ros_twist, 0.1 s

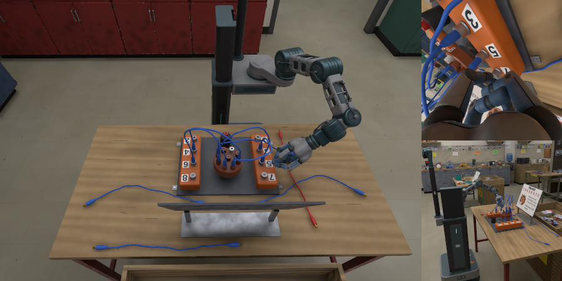R 41 -628 121, -74 -14 -66, 23 -97 -4, 0, tips 0 -9 156, -15 0 130, 0 4 150, 23 0 97. Base. Camera -253 -1186 990, 1 62 -78, 100 -2 0

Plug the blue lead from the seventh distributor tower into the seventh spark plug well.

twist: {linear: {x: 0.080, y: 0.109, z: -0.054}, angular: {x: 0.16, y: -1.16, z: -0.32}}
gripper: {position: 0.000}
thumb: {thumb_x: 0.000, thumb_y: 0.000, thumb_z: 0.000}
index: {index_x: 0.000, index_y: 0.000, index_z: 0.000}
middle: {middle_x: 0.000, middle_y: 0.000, middle_z: 0.000}
ring: {ring_x: 0.000, ring_y: 0.000, ring_z: 0.000}
cmd_vel: {linear: {x: 0.000, y: 0.000}, angular: {z: 0.00}}
